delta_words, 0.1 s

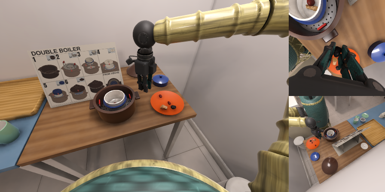R 3 337 420, 0 100 1, 55 -1 84, 20. Head -1 44. Camera 464, 0 69 72, 100 0 0

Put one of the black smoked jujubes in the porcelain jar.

R left 50 up 4 near 16 cw 4 close 6
